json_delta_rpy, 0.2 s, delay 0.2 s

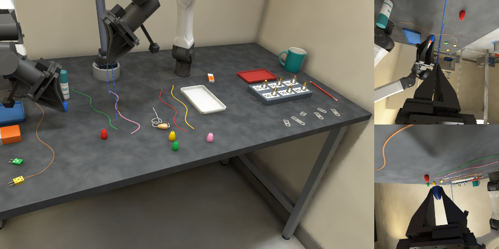R 297 -212 75, 29 76 -58, -94 35 0, 19. L 310 -73 210, 7 -75 -65, 100 9 0, 3. Camera 1101 -306 582, -69 44 -57, 46 88 12

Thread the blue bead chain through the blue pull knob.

{"right": {"position": {"x": -1.0, "y": 9.2, "z": -1.0}, "rotation": {"roll": 1.1, "pitch": -0.3, "yaw": -0.4}, "grip": 0.24}, "left": {"position": {"x": -2.6, "y": -17.5, "z": -4.8}, "rotation": {"roll": 0.4, "pitch": 0.3, "yaw": -0.1}}}
